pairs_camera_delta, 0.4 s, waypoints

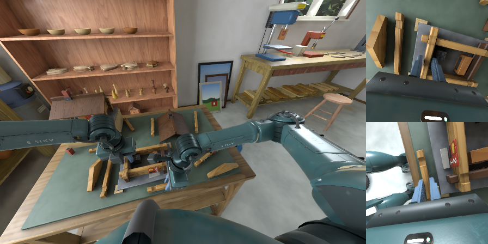R -55 232 455, -33 77 54, -24 -62 74, 14. L -226 152 489, -4 65 76, 97 -16 19, 24. Base. Camera 500, 0 -77 -64

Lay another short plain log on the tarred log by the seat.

R: position x=+0 y=+0 z=+0 grip=-6 | L: position x=+0 y=+0 z=+0 rotation rx=+0.2 ry=-0.3 rz=-0.1 grip=+5 | base forward=+0 left=+0 turn_left=+0.0
